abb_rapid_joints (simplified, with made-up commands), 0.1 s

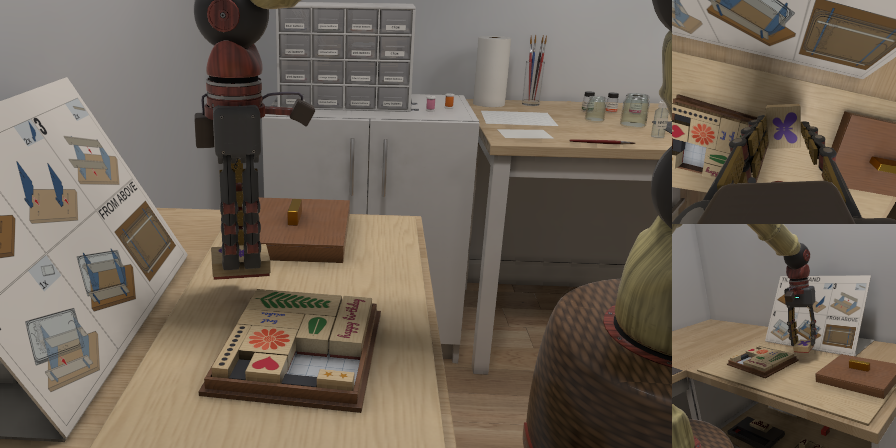R joints -1 11 19 96 0 53 -16, 588 11 886, 1 0 -100, 30 -96 1, 52. Torso joints 50. Camera 388 786 1216, 9 -93 -36, -99 -11 1
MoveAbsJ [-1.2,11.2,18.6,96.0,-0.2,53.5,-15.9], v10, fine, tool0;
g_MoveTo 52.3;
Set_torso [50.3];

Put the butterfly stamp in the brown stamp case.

MoveAbsJ [-5.6,7.3,18.7,99.4,0.0,54.5,-6.7], v300, fine, tool0;
g_MoveTo 44.7;
